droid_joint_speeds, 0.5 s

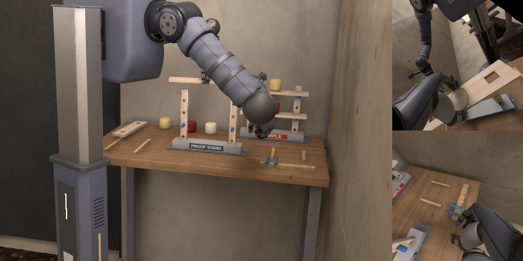R joints 6 51 -27 118 31 -73 119, 471 -262 132, 26 59 -76, 40 -79 -47, 10, tips 15 29 124, 15 65 125, 7 43 74, -10 40 66, -22 39 59. L joints 73 10 -65 61 102 -103 -90, 522 8 291, 0 0 -100, 80 60 0, 52, tips 15 -14 124, 23 -81 125, 6 -81 125, -10 -43 56, -22 -42 51. Torso joints 828. Base. Camera -997 -1102 585, 77 58 -26, 61 -79 3

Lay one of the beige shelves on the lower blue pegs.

[0.00, 0.00, 0.00, 0.00, 0.00, 0.00, 0.00, 0.90, 0.000, 0.000, 0.000, 0.000, 0.000, 0.000, 0.000, 0.000, 0.000, 0.000, 0.000, 0.000, 0.000, 0.000, 0.000, 0.10, -0.18, -0.30, -0.27, 0.12, 0.00, -0.41, 0.61, 0.000, 0.000, 0.000, 0.000, 0.000, 0.000, 0.000, 0.000, 0.000, 0.000, 0.000, 0.000, 0.000, 0.000, 0.000, 0.000, 0.000, 0.000, 0.000]
